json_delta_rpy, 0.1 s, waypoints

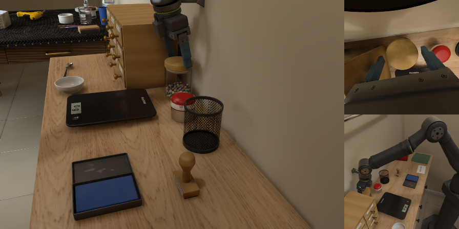R 693 -222 118, 20 -16 -97, -61 -79 0, 92. Camera -2 -553 376, 78 39 -49, 46 -89 2

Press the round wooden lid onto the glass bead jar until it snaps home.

{"arm": {"position": {"x": 0.0, "y": 0.3, "z": -5.4}, "rotation": {"roll": 0.0, "pitch": -0.2, "yaw": 0.0}, "grip": 0.78}}
